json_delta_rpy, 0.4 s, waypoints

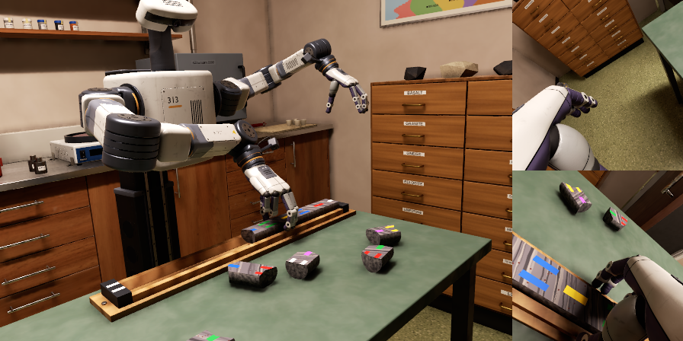R 464 -40 43, 0 0 -100, 99 -15 0, 60, tips 15 9 124, 24 84 125, 6 84 126, -10 41 58, -22 40 53. L 400 440 266, 0 0 -100, -100 0 0, 96, tips 15 12 123, 21 -106 124, 4 -106 125, -13 -107 122, -28 -104 102. Base. Camera 1024 -783 366, -62 75 -21, 78 63 -6

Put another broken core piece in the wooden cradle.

{"right": {"position": {"x": 0.0, "y": -0.3, "z": 8.5}, "rotation": {"roll": 0.0, "pitch": 0.3, "yaw": 0.0}, "grip": 0.64, "thumb": {"thumb_x": -0.3, "thumb_y": -1.2, "thumb_z": 0.2}, "index": {"index_x": 0.0, "index_y": 0.9, "index_z": 0.2}, "middle": {"middle_x": 0.0, "middle_y": 1.0, "middle_z": 0.1}, "ring": {"ring_x": 0.0, "ring_y": -0.8, "ring_z": 6.0}, "little": {"little_x": 0.1, "little_y": -1.3, "little_z": 4.9}}, "left": {"position": {"x": 0.1, "y": -0.2, "z": 0.1}}, "base": {"forward": 0.0, "left": -0.1, "turn_left": 0.0}}
